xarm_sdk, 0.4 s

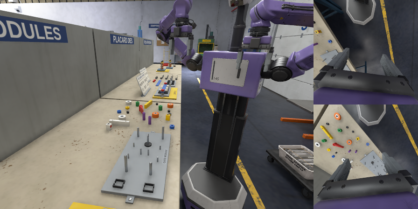R 388 -175 1272, 0 0 -100, 0 100 0, 94. L 327 149 1224, 0 0 -100, 0 100 0, 94. Base. Camera 1122 282 1307, -72 -60 -35, -64 77 2
right.set_servo_cartesian([388.2, -175.4, 1272.2, 179.9, 0.0, -179.9])
right.set_gripper_position(850)
left.set_servo_cartesian([326.8, 149.5, 1224.2, 180.0, -0.1, 180.0])
left.set_gripper_position(850)
base.move(0.0, 0.0, 0.0)

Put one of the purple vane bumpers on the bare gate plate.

right.set_servo_cartesian([386.8, -174.6, 1272.9, 179.9, 0.0, -179.9])
left.set_servo_cartesian([325.7, 150.4, 1224.7, 180.0, 0.0, 180.0])
base.move(91.1, 4.9, 6.4)
